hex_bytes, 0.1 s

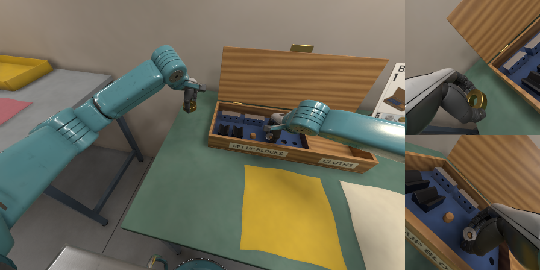R 259 450 399, 0 100 3, 16 -3 99, 32, tips 16 22 124, 22 69 125, 4 69 125. L -45 369 488, 0 100 1, -21 1 -98, 45, tips 15 -16 124, 21 -76 125, 4 -77 125. Base. Head 12 48. Camera 492, 0 74 67, 100 0 0

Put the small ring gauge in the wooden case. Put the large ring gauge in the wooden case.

8017FA80B800800800D637F272583B8068858277FA84881D800800800800800800AE4800800800800800800800800800800800800800800
